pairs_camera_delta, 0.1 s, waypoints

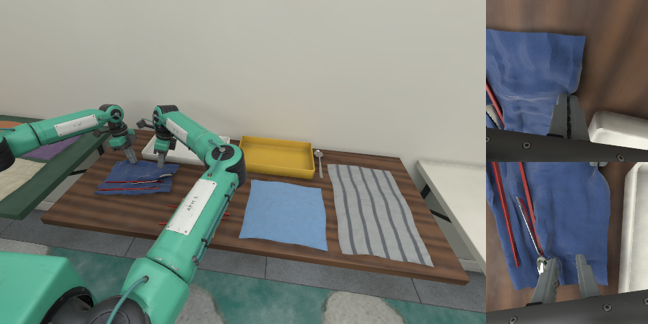R -324 1 1001, -27 79 54, -4 -58 82, 24. L -466 -9 1070, 19 85 50, 15 -53 84, 2. Base. Camera 698, 4 -78 -62

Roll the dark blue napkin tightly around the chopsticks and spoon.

R: position x=-18 y=+19 z=-22 rotation rx=+0.4 ry=-1.4 rz=-1.2 | L: position x=+0 y=+0 z=+0 rotation rx=+0.6 ry=+0.2 rz=-0.3 grip=+2 | base forward=+0 left=+1 turn_left=+0.0
